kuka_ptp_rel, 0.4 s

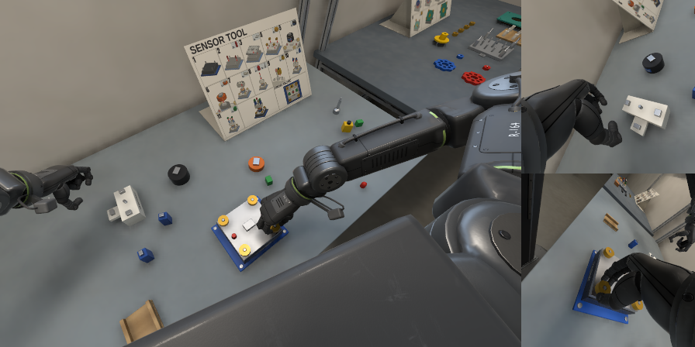R joints 84 68 -122 140 71 -33 -19, 270 -131 64, 0 0 -100, 0 100 0, 19, tips 14 24 104, 20 55 105, 6 56 105, -8 35 47, -18 35 43. L joints 107 69 -125 118 63 -38 38, 491 257 132, 0 0 -100, -92 40 0, 20, tips 14 -17 90, 14 -62 92, 5 -36 62, -8 -34 55, -18 -32 50. Torso joints 747. Base. Head -23 57. Camera 117 -26 584, 50 -21 -84, -39 -92 0

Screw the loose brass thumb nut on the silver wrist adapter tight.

R: PTP_REL {A1 2.08, A2 -2.17, A3 -1.08, A4 -1.97, A5 9.40, A6 -1.01, A7 -12.72}
R: GRIP(23.4)
R: SET_thumb({thumb_x -1.3, thumb_y -21.2, thumb_z 6.3})
R: SET_index({index_x 2.3, index_y 14.1, index_z 3.5})
R: SET_middle({middle_x 0.4, middle_y 12.6, middle_z 3.7})
R: SET_ring({ring_x 0.1, ring_y -0.5, ring_z -0.1})
L: PTP_REL {A1 0.01, A2 0.06, A3 0.00, A4 0.04, A5 -0.01, A6 0.00, A7 -0.01}
L: GRIP(20.3)
